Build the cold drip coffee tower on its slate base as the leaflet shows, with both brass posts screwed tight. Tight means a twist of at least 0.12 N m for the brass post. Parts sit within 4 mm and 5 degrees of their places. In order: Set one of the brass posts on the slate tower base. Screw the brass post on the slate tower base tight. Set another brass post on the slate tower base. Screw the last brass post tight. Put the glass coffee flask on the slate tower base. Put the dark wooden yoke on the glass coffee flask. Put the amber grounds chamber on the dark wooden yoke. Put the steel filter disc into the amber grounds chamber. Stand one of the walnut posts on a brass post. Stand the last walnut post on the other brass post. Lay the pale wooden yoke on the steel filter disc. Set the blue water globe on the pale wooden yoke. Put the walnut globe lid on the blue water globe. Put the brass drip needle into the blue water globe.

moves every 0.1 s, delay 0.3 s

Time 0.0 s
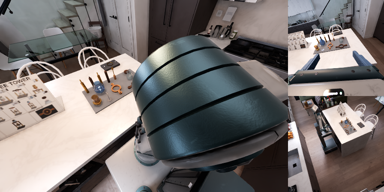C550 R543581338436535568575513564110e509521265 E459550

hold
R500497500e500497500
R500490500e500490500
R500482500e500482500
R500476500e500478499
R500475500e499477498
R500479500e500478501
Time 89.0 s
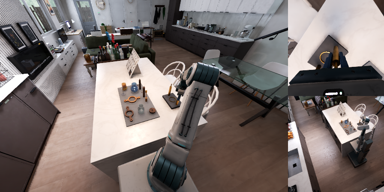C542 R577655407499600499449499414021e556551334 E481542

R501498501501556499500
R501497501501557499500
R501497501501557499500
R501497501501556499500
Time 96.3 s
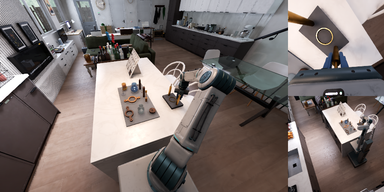C542 R577655408499600500595501468021e569555330 E481542

R500499500501557499500
R500499500501556499500
R500498500501556499500
R500498500501557499500
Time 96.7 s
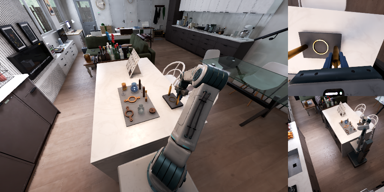C542 R577655408499600500546500411021e562553332 E481542

R500498500501557499500
R500498501501556499500
R500498501501556499500
R500497501501557499500
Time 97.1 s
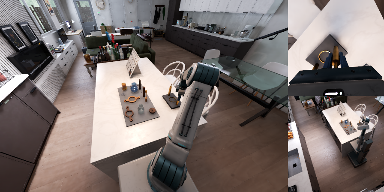C542 R577655407499600499458499409021e555551335 E481542

R500497501501557499500
R500497501501556499500
R500497501501556499500
R500497501501557499500
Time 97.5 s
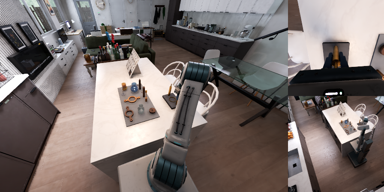C542 R577655407499600499405499469021e549551337 E481542

R500497501501557499500
R501497501501556498500
R501496501501556498500
R501496501501557499500
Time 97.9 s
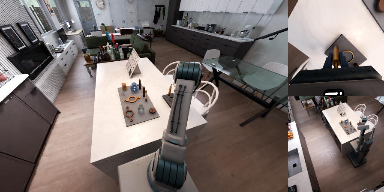C542 R577656407499600499412499548021e543551340 E481542

R500496500501557499500
R500496500501557499500
R500496500501557499500
R500496500501556499500
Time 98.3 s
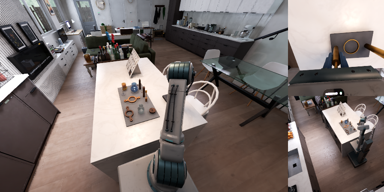C542 R577656407499600499475500597021e537553343 E481542

R500496500500556499500
R500496500500557499500
R499496500501557499500
R499496499501557499500
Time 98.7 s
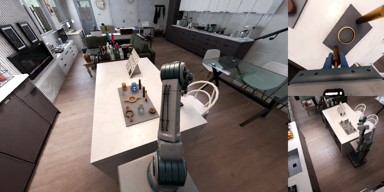C542 R577656407499600500553501585021e530555346 E481542

R499496499501555500500
R500495500500547500500
R500495500500538500500
R500496500501525500500
